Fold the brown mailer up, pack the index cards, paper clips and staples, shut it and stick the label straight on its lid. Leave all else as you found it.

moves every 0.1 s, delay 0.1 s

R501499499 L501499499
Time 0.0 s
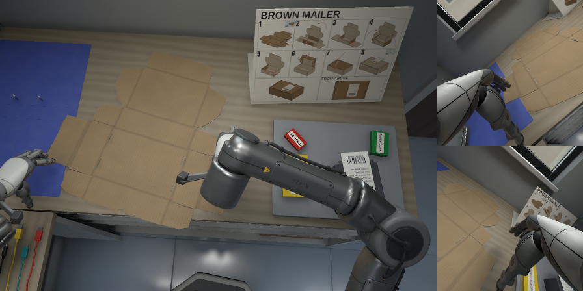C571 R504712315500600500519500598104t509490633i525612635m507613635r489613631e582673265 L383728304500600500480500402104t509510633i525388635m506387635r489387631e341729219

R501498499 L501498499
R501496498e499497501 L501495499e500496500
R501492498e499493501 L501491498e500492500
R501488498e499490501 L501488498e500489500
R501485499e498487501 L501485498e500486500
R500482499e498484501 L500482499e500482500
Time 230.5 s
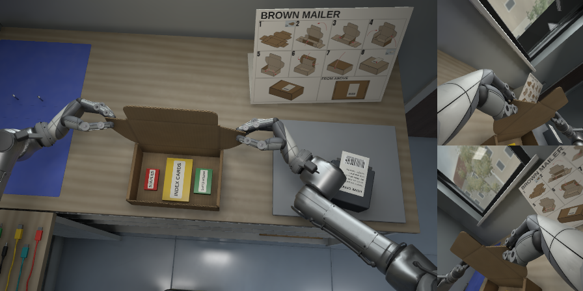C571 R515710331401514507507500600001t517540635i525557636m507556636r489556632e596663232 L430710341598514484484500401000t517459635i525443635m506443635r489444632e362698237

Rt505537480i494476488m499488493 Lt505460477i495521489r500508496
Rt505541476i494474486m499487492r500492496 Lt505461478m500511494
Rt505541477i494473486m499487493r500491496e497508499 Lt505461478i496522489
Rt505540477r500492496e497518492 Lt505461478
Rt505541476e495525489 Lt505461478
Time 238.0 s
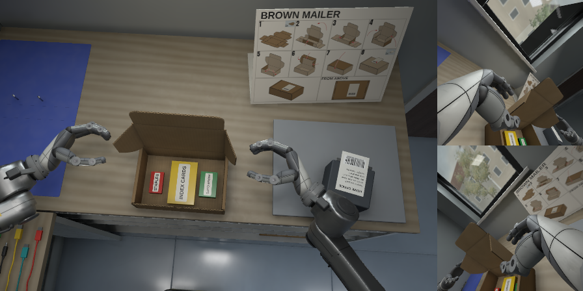C571 R523711315402515511511500599050t513518634i525583636m506584635r489584631e596690202 L426711324599515491491500400050t513482634i525416635m506416635r489416631e334666237

R498497521500490499500 L510498516500507501500
R491497519500493498500 L512498514500505501500
R489498519500494498500 L513498514500504501500
R488499519500495498500 L512498514500504501500
R488499519500495499500 L512498515500505501500
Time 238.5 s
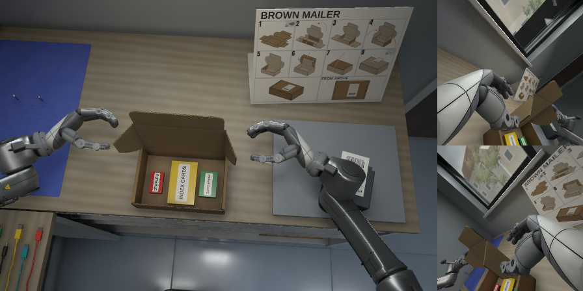C571 R522711326402516492492500600050t513518634i525584636m506584635r489584631e591682222 L430711333596516478478500402050t513482634i525416635m506416635r489416631e344661251

R489499517500496499500 L511499513500504501500
R494499510500498499500 L507499507
hold
hold
R500498497
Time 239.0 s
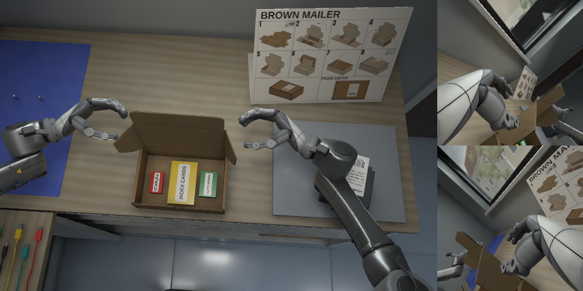C571 R518711333402517486486500599050t513518634i525584636m506584635r489584631e585680232 L435711339595517473473500404050t513482634i525416635m506416635r489416631e352660257

L500499499
hold
R496499495 L503500495
R491498488 L507499487500501500500
R488498483 L511498482
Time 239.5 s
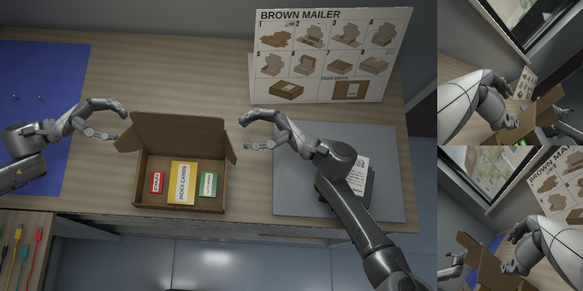C571 R518711332402517487487500599050t513518634i525584636m506584635r489584631e585680231 L435711338595517473473500404050t513482634i525416635m506416635r489416631e351660257

R486498483 L513497482
R484499487 L515498486
R482500492500499500500 L517499490500501500500
R480500496 L519500493
R480499498500501500500 L519500494500499500500
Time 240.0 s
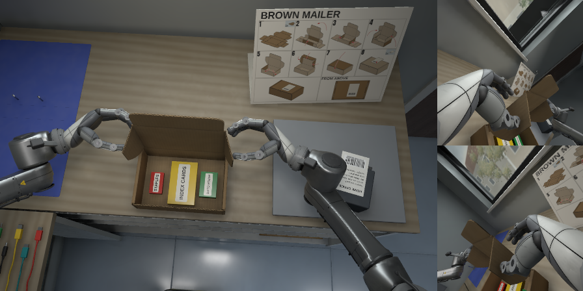C571 R510711325403518486486500599050t513518634i525584636m506584635r489584631e588682227 L442710330594517472472500404050t513482634i525416635m506416635r489416631e349661254

R481499497500503500500 L519500495500497500500
R482499497500504500500 L519499495501496500500
R482500498500504500500 L519499495501496500500
R481500499500504500500 L519500496500496500500
R486500500500504501500t500501500 L514500497500496500500
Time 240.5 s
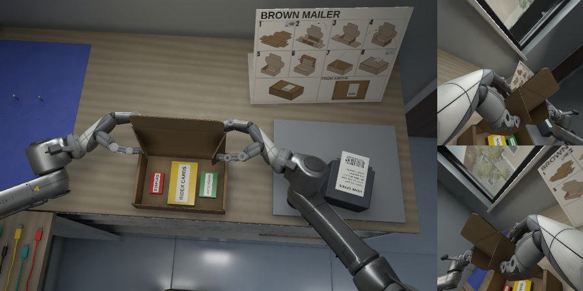C571 R500711325402518491491500600050t513518634i525584636m506584635r489584631e585686226 L452711329595518476476500403050t513482634i525416635m506416635r489416631e350667253

R493500500
hold
hold
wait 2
L501499499t500499500
L502500499
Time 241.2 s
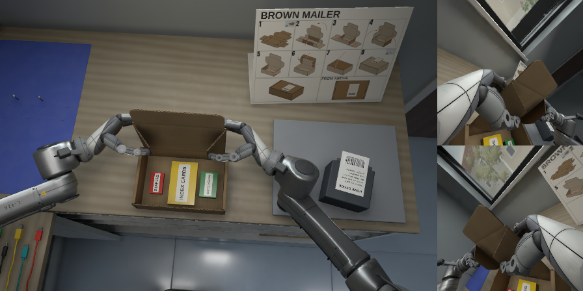C571 R496711325402517494494500600050t513518634i525584636m506584635r489584631e583688226 L455711328596518479479500402050t513483634i525416635m506416635r489416631e351671251

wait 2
Ri500499500 L500499499
R500499500i500496500m500496500r500496500 L500499500i500504500m500504500r500504500
R500499501i500492500m500492500r500492500 L501499501t500499500i500507500m500507500r500507500
R499499501i500490500m500490500r500490500 L501499502t500499500i500510500m500510500r500510500
R499499501i500496500m500489500r500489500 L501499502t500499500i500510500m500511500r500511500
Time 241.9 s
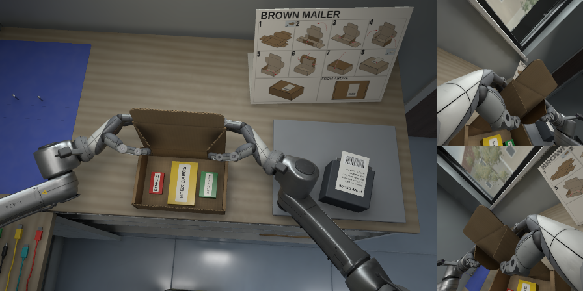C571 R496711326402517494494500600047t513518634i525581636m506582635r489582632e583688226 L456711329596518479479500402048t513482634i525419635m506418635r489418631e351671251

R499499502t500501500i500501500m500489500r500489500 L501499501t500499500i500499500m500511500r500511500
R499499502t501518497i499491497m500498498r500497500 L501499501r500511500
R499499501t504536491i498481495m500497497 L501499501t502481497i499509498m500502498r500502500
R500499501t505546483i498475491m500494495r500502500 L501499501t504463491i498521495m500504497r500501499
R501499501t502531487i498480492m500492496r500499499 L500499501t505454483i498526491m500508495r500498500
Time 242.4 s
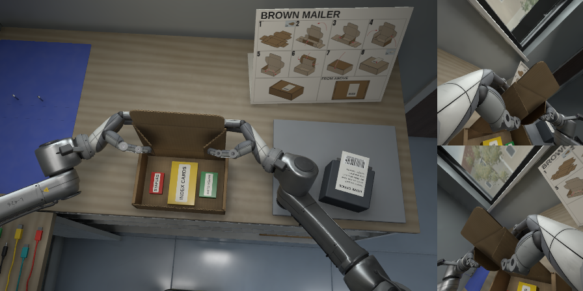C571 R496711327402517494494500600024t515530632i524570634m506571634r489569632e582688227 L456711330596518479479500402038t513482634i525425635m507431635r489433632e352670252

R500499501t499519492i498478491m500488497r500493498 L500499501t502469487i498520492r500503499
R501498501t499518493i498476491 L500499501t500481492i498523490m499511497r500506498
R501499501t499520491i497475490m499490498 L500498501t499481492i497524490m499511498
R500499501t499524489i499475489m499490497r500497499 L500499501t499479491i499525490m499511498
R499500501t499527487i501476489m500491497 L501500501t500474488i500525489m500511496r500502500
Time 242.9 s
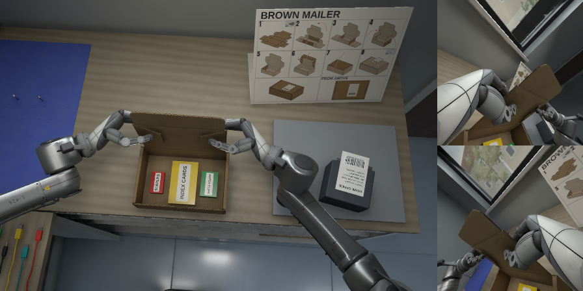C571 R496711329402517494494500600003t517542630i519561633m506561632r489563630e582688228 L456711332596518480479500402003t518458630i520439633m506439633r489438629e353670253

R499499502t499528487i498476489m500490497r500498500 L502499501t500472487m500511496
R499499502t499529486 L502499501t500472487i496523489
Rt498527488i497478490 Lt499474489i497521490m500509496r500501500
Rt497525489i497481491m499492496r500499500 Lt498477491i497517492m500508496
Rt496521491i498483492m499493496 Lt497481493i498515494m500507497
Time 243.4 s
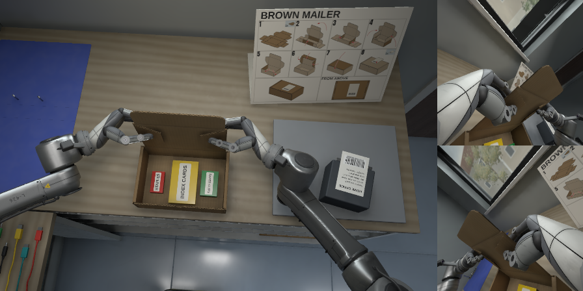C571 R496711330402517494494501600002t517541631i524559634m507559634r489561630e581687229 L456711333596518480479499402003t517460631i524442634m506442634r489440629e354669254

Rt495519493i499484493m500494497 Lt496484494i499516493m499506497r500500501
Rt494516494i498485493 Lt496486495i499514494r500499501
Rt494515494i498486494m500495497 Lt495488496i498510496m499505498
Rt495511496i498490496m499496498 Lt496491497i499509496m500503498r500501500
R498499498t498504499i500497499m500499499 L502499498t499497499i500503499m500501499r500501500
R499499497t500501500i500501500m500501500 L501499497t500499500i500499500m500499500r500500499
